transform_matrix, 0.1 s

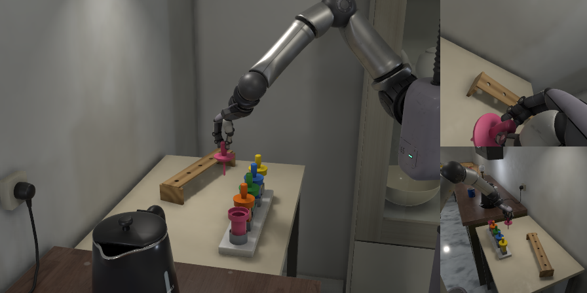R 528 -224 209, 0 0 -100, 54 -84 0, 10, tips 13 28 105, 21 51 105, 5 51 106, -8 36 47. Base. Camera 651 1008 658, -8 -94 -34, -100 10 -2
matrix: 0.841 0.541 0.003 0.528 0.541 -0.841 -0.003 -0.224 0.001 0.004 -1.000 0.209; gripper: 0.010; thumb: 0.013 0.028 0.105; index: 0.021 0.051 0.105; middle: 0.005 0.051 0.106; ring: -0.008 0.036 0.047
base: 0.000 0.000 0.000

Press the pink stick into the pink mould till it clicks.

matrix: 0.780 0.626 0.002 0.522 0.626 -0.780 -0.002 -0.148 0.001 0.003 -1.000 0.211; gripper: 0.000; thumb: 0.014 0.041 0.100; index: 0.019 0.046 0.104; middle: 0.005 0.044 0.103
